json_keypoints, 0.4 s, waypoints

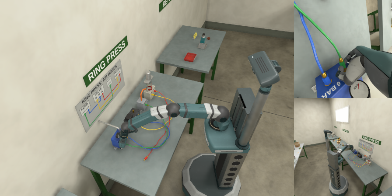R 783 37 45, 27 -58 -77, 21 82 -54, 2, tips 21 35 106, 18 59 107, 7 45 63. Base. Camera 454 1008 1473, 7 -71 -70, -100 -4 -7
{"arm": {"points": [750.6, 105.8, 138.0, 780.6, 27.6, 51.3, 785.3, 45.7, 39.5], "thumb": [21.2, 34.5, 105.6], "index": [18.4, 58.6, 106.9], "middle": [6.7, 44.8, 62.8]}, "base": [0.0, 0.0, 0.000]}

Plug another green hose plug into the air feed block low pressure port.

{"arm": {"points": [759.2, 104.5, 139.9, 788.6, 26.9, 52.6, 793.2, 43.2, 42.0], "thumb": [20.7, 57.7, 90.6], "index": [24.4, 35.3, 88.9], "middle": [6.6, 44.8, 62.9]}, "base": [0.1, 0.0, 0.000]}
